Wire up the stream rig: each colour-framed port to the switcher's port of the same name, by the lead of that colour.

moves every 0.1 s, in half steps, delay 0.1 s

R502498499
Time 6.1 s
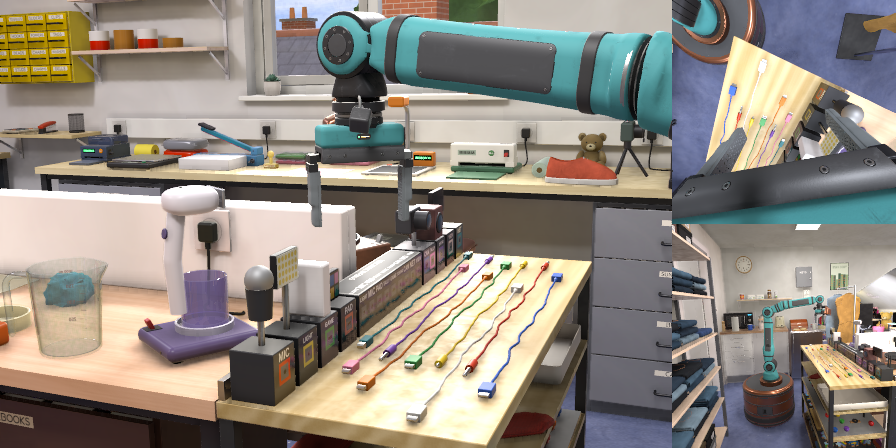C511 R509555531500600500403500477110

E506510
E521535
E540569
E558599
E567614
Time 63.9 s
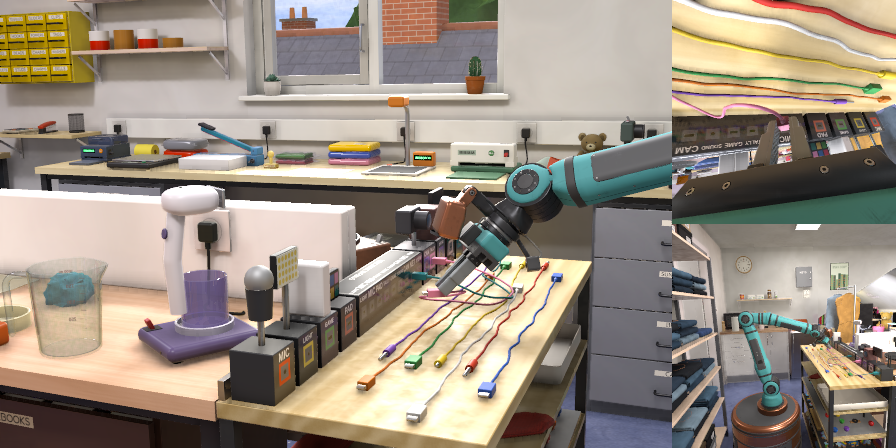C511 R544601610430571497504500400015

R484504540500554502500
R477508544500552502500
R466514543500546502500
R456520542500540502500
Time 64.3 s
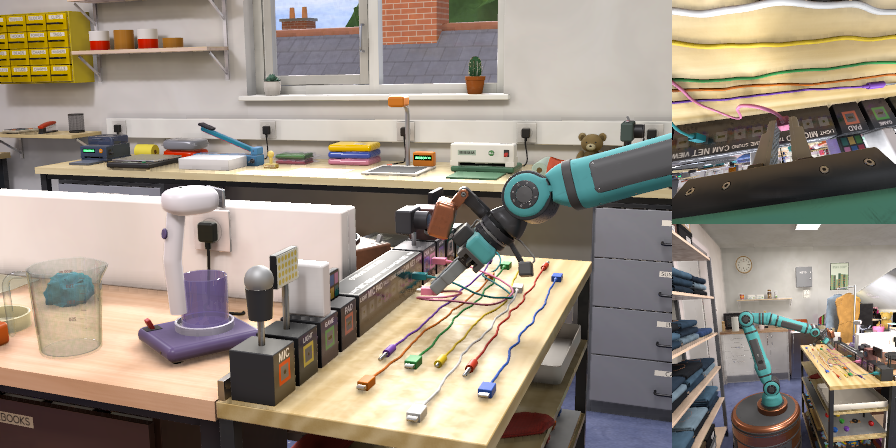C511 R542603616431571517476500403015

R452522536500528500500
R453522530500518500500
R465516520500510500500
R477512512
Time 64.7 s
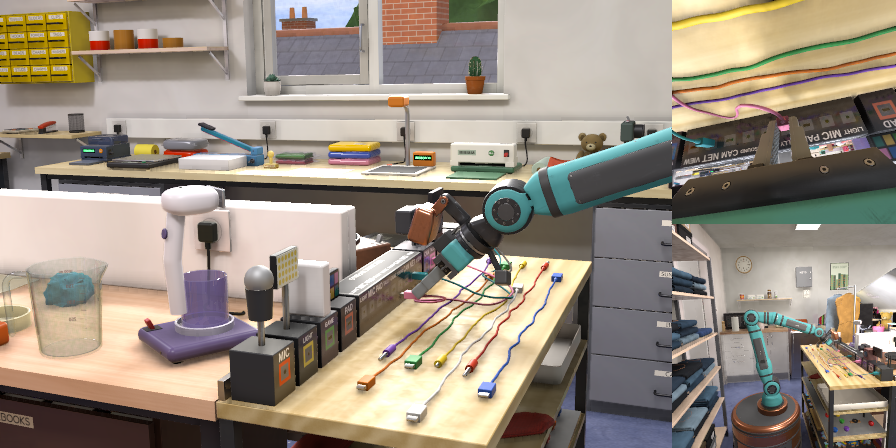C511 R535606622435571527462500408015

hold
R494502502
hold
R500498500
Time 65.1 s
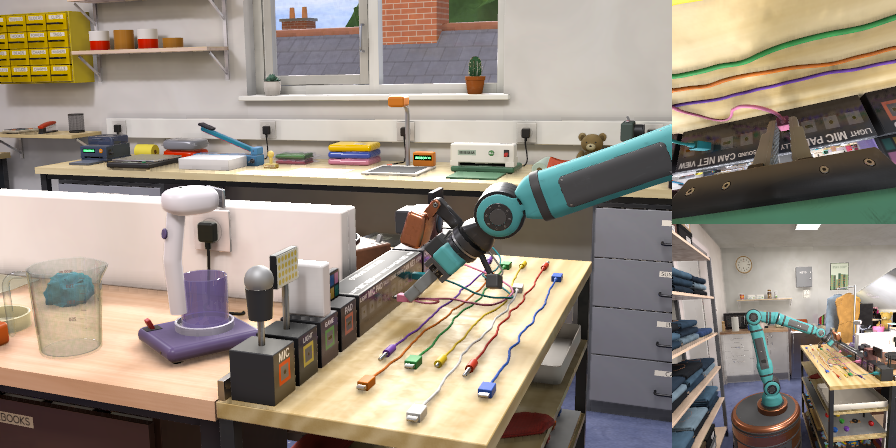C511 R532608623435571528460500408015

hold
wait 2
R494494502501502502500
R489492505
R485492506
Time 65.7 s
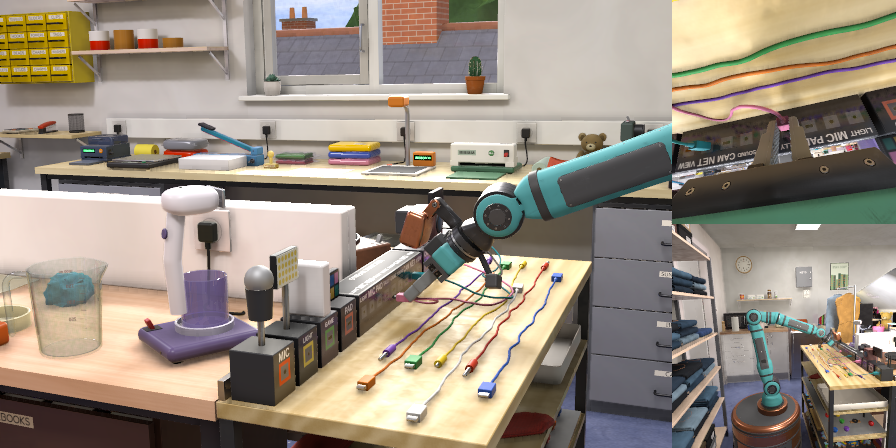C511 R532607623435571528460500408015

R487494506501500502500
R489496505
R491496504
R487498506501500502500
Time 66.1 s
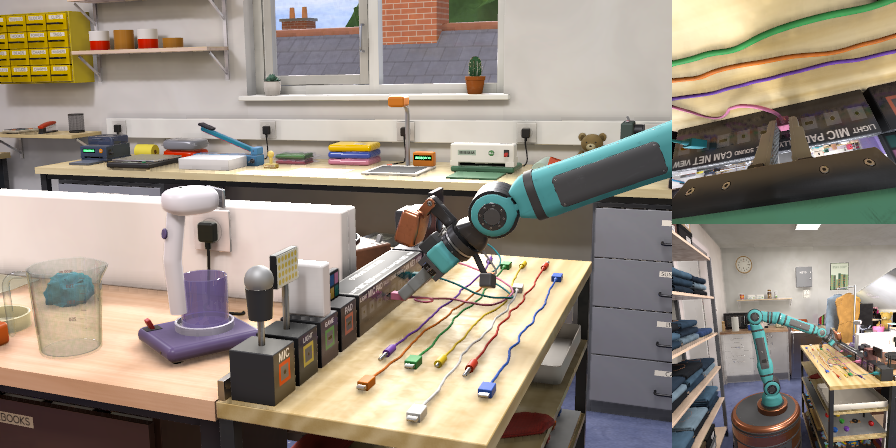C511 R530607624435570528460500408015

R484498507
R478498510503500503500
R474498511
R474500509
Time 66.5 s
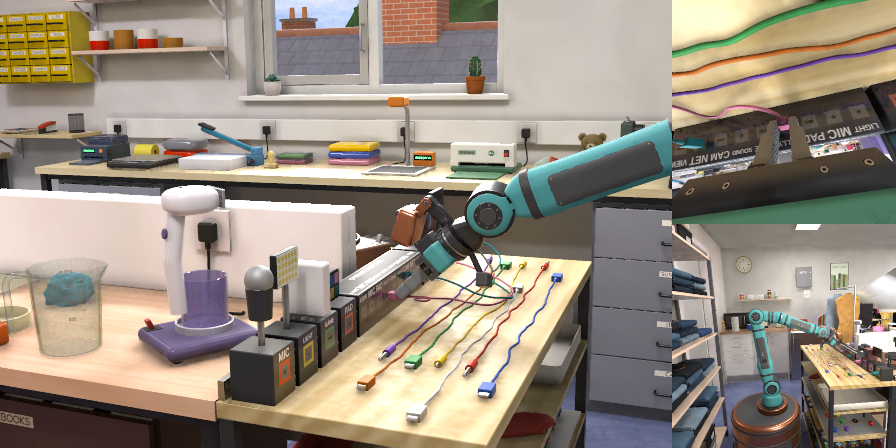C511 R528607625435570528460500408015

R479500507
R494498501500500504500
R503496497499500503500
R505496496
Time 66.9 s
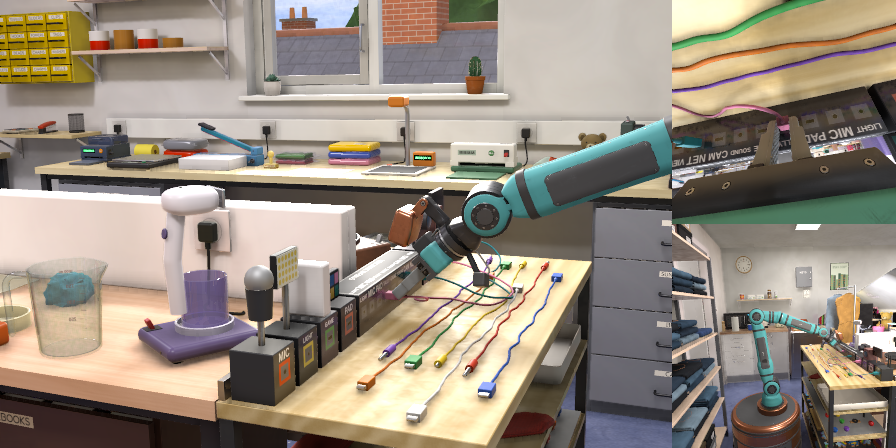C511 R527607625435570529460500408016

hold
hold
hold
R503496497500500500510
R503496497500498500508
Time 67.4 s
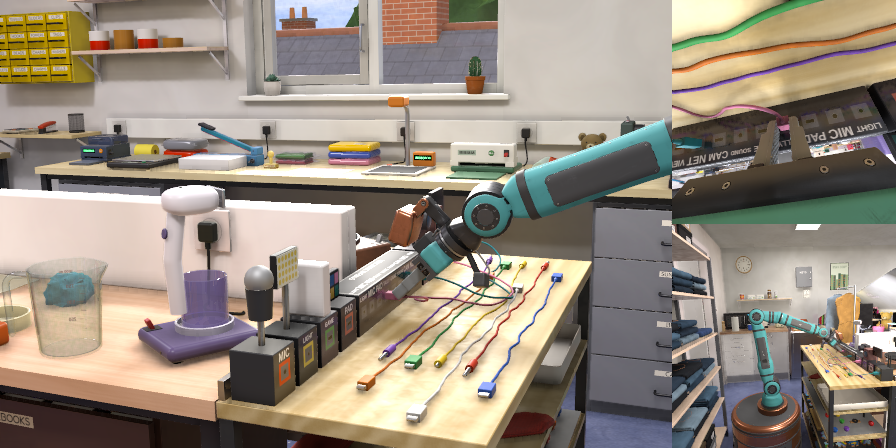C511 R527607625435570529460500409016

hold
hold
hold
hold
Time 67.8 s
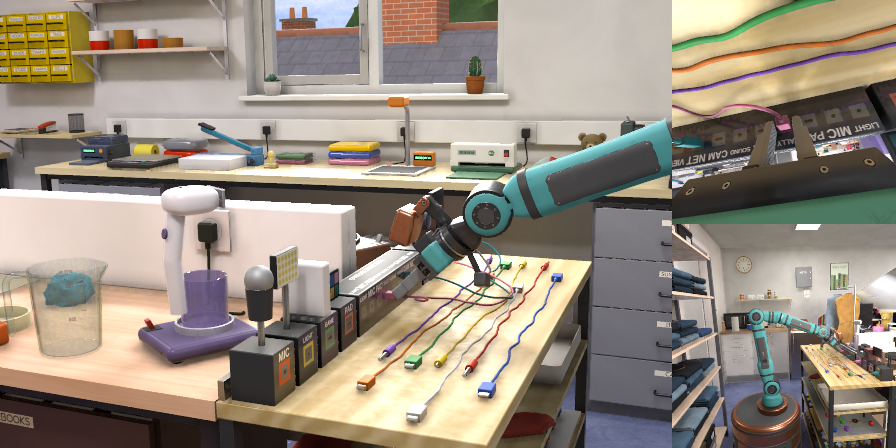C511 R527607625435570528460500408024

R511478495501502502500
R521458493501506502500
R539442499501518502500
R552442510500530500524
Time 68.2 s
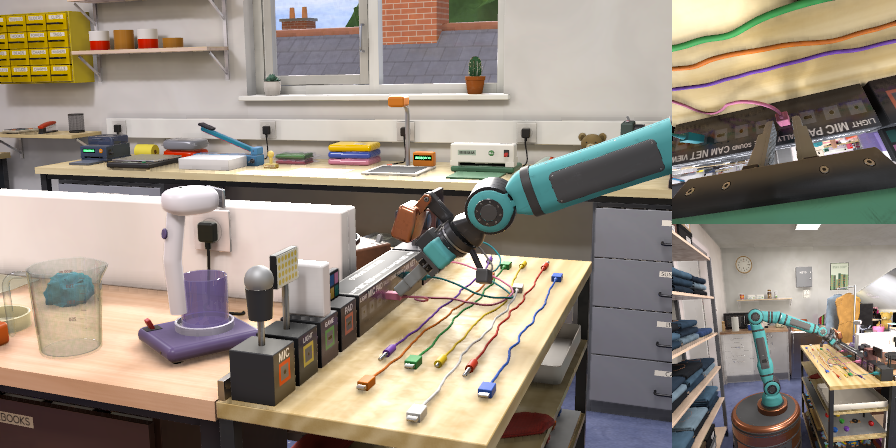C511 R529604624435570529459500409024

R563456522500540500500
R566470532500548500500
R568484537500552500500
R565492540500554500500
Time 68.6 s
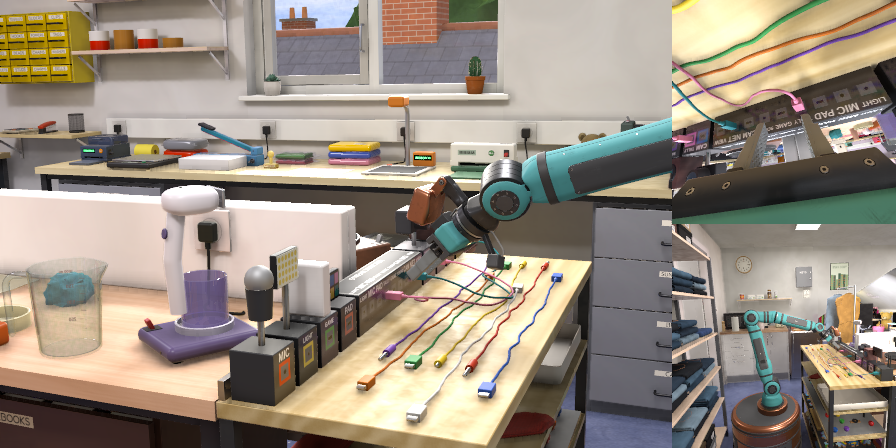C511 R538598627442570541442500419048

R565498541502554499500
R566500541501554499500
R566500539501554499500
R566500540500554500500
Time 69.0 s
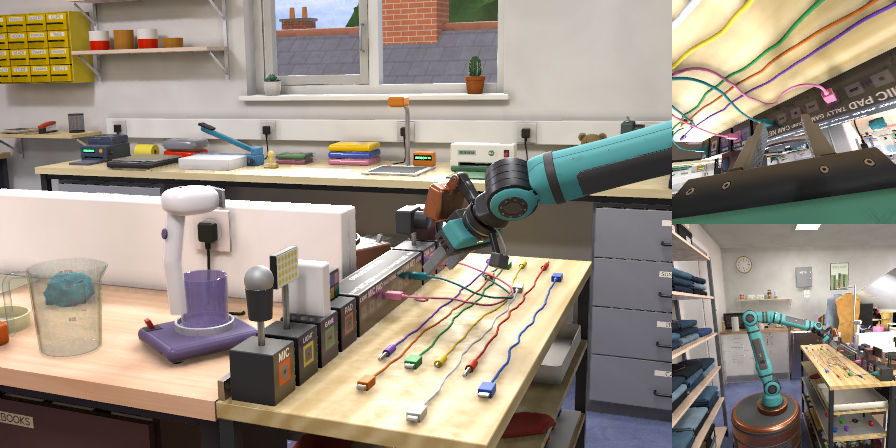C511 R547597634456570556421500438048

R566500539500554500500
R567502540500554500500
R565502539501554498500
R566502538501554498500
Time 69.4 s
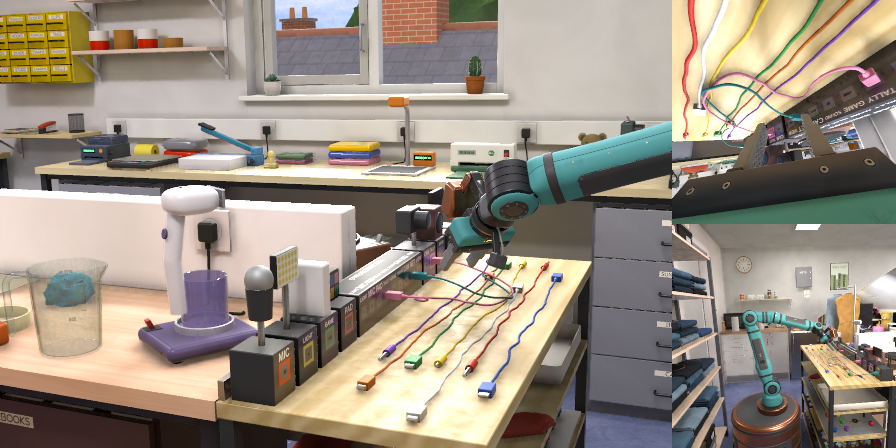C511 R557598640473570566407499462048

R566502539501554498500
R568502538501554498500
R567502539498554498500
R567504538498554498500
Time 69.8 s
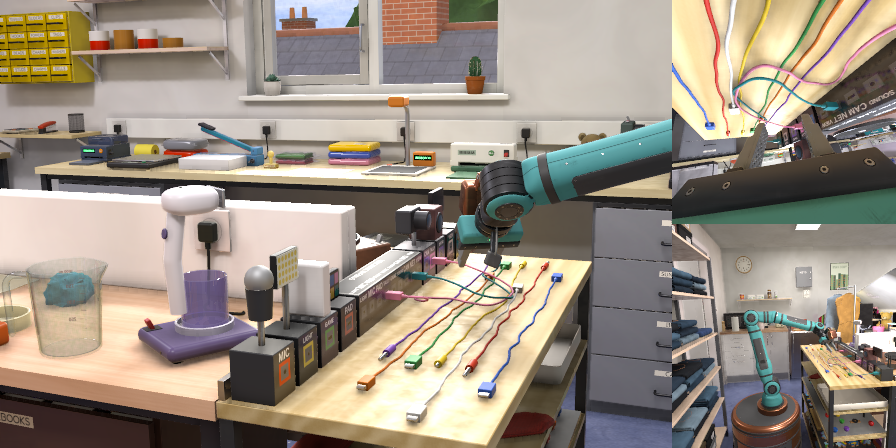C511 R567598646492570571401499489048

R569508539498554498500
R570514540500554500500
R571524541500550500500
R568532541500546500500
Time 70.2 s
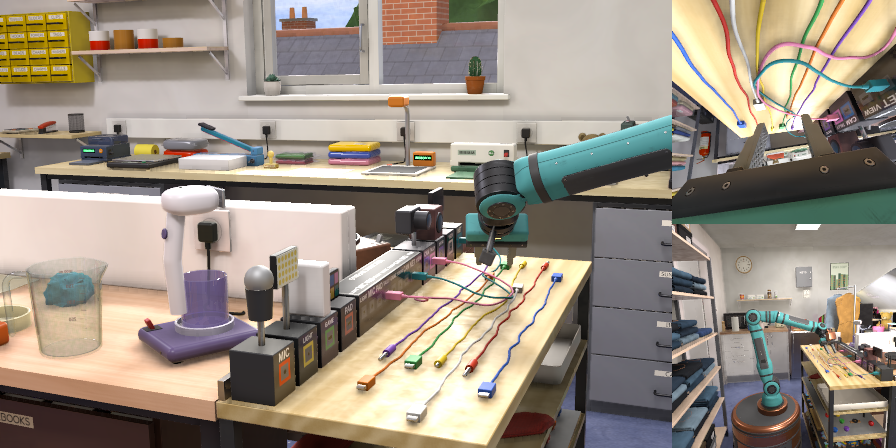C511 R577599652512571570402499518048

R560536534500538498500
R551532527499528498500
R533522517499518498500
hold
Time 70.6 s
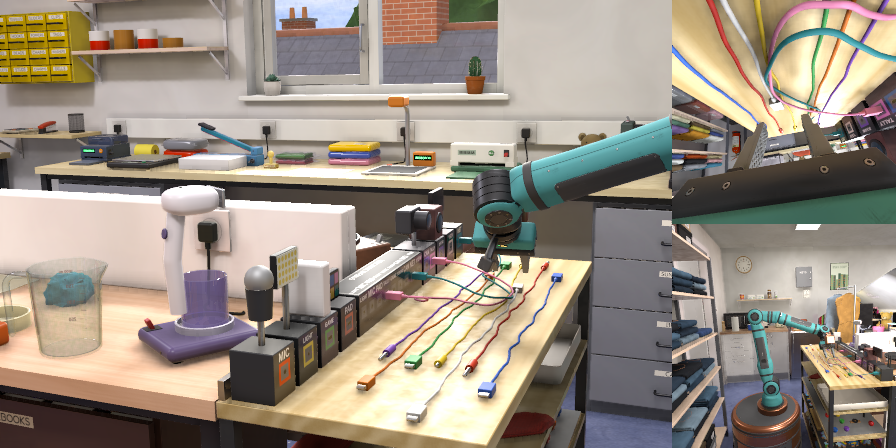C511 R586605657526571566407500536048

hold
hold
hold
R508512508500494500480
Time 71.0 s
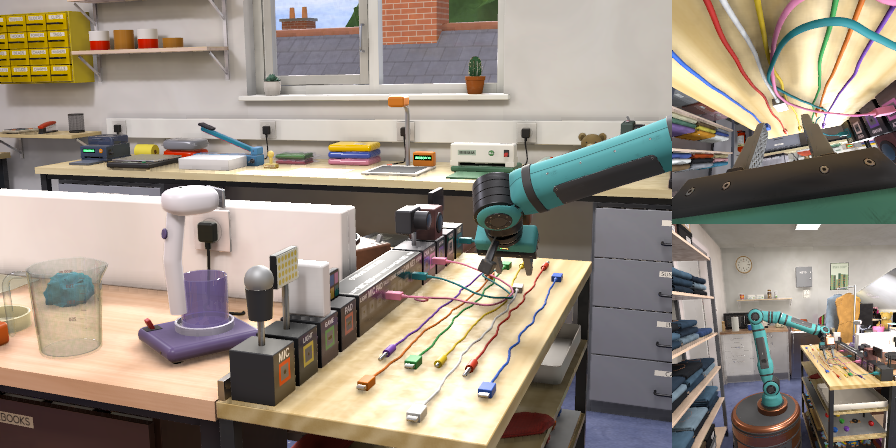C511 R587606658528571565408500539048

R511524517500488500500
R517536525500484500500
R517538526500484500500
R515536522
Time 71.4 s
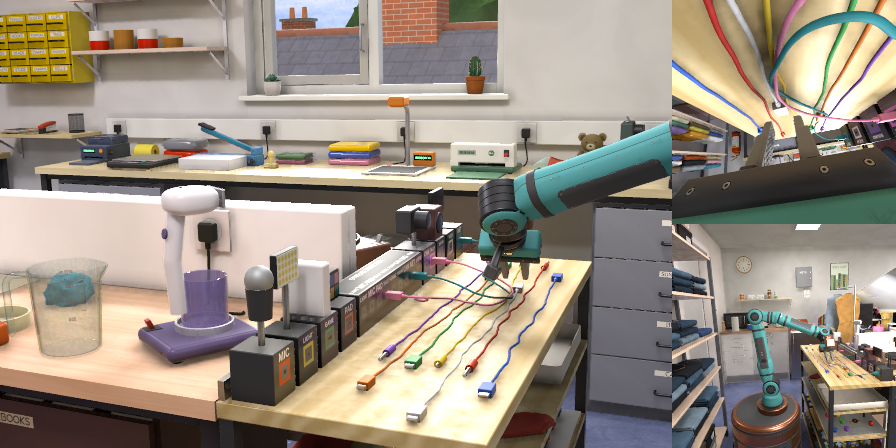C511 R589610661524571566406501534028

R512532517
R509522510
R508512504
hold
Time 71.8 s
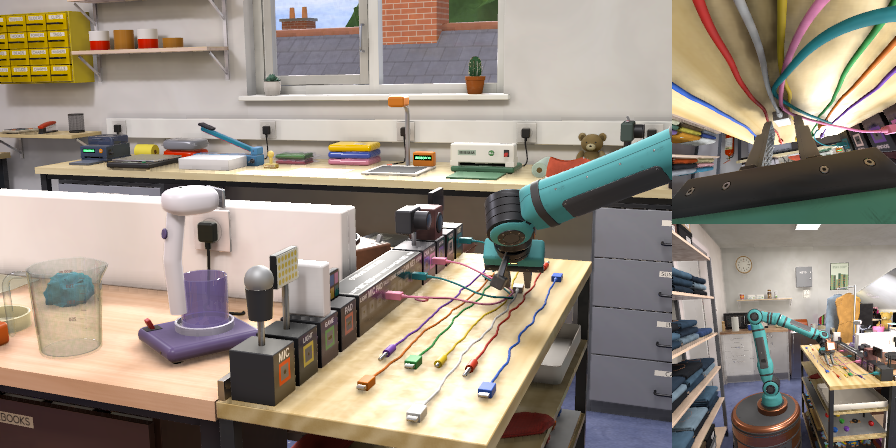C511 R590615663522571567405500530028

R506500498
hold
R504500499500500500493
hold
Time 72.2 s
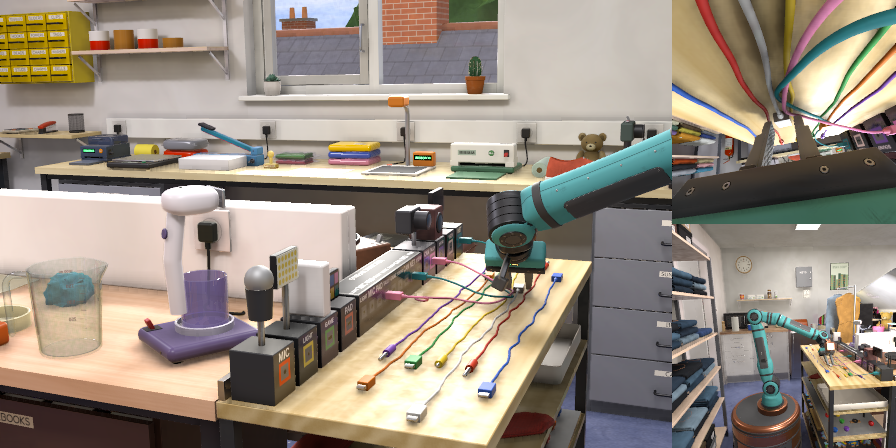C511 R591615663522571567405500530027

hold
hold
R502502499500500500500
R502504499
R502506499500500500478
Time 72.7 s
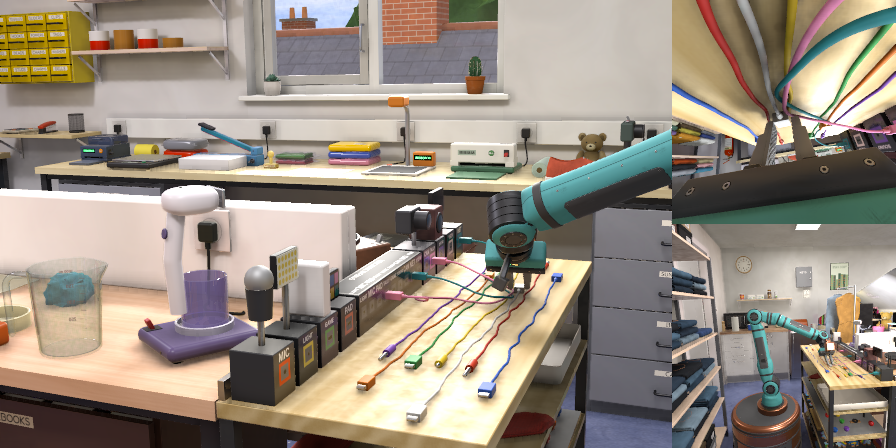C511 R591615663521571567405500530022

hold
hold
hold
hold
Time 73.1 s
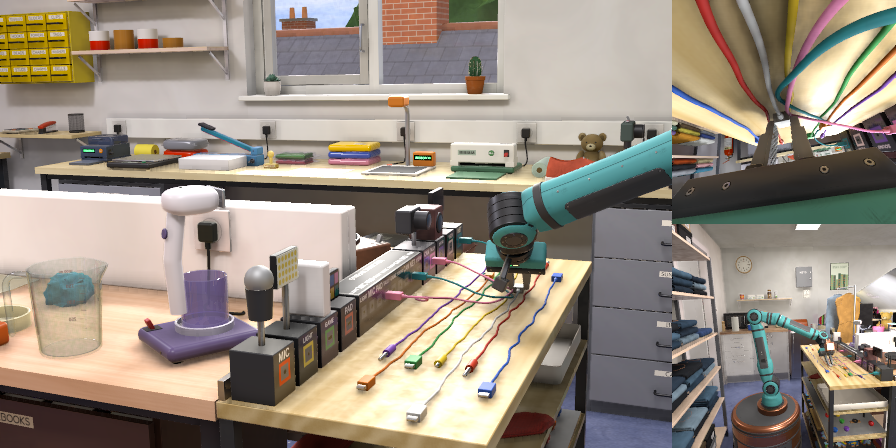C511 R591615663521570568405500530018

hold
R503482503497492499500
R505458509497484499500
R504432520500470500500
R502418530501460502500
R496426544502452501500
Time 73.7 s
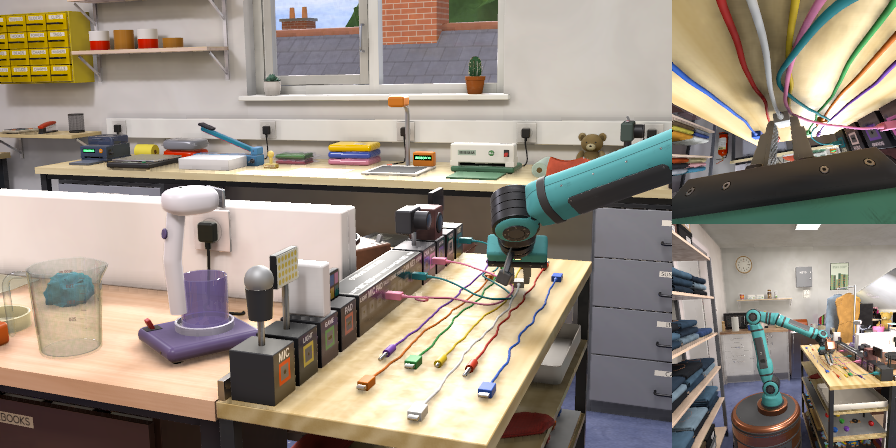C511 R591611665517571568403501524018

R492440556502448502500
R488458566502446500500
R486470571500446500500
R485478574500446500500
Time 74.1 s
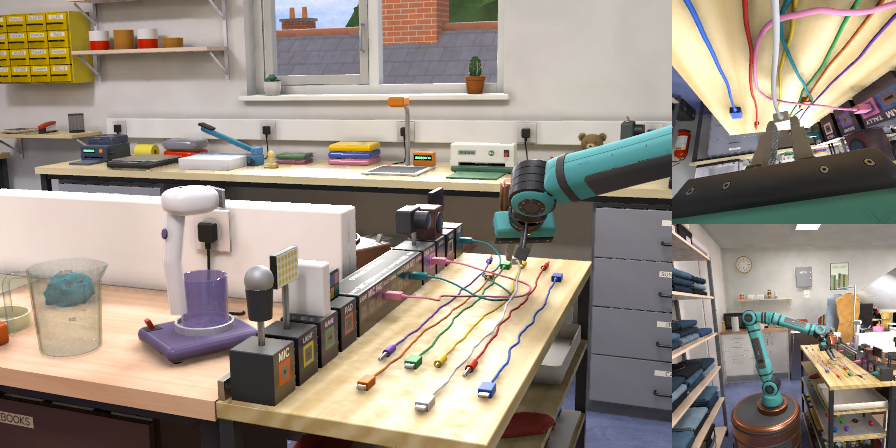C511 R590601672499571570400500498018

R483484577500446502500
R483486578502444502500
R484490576501444502500
R484490577504446501500
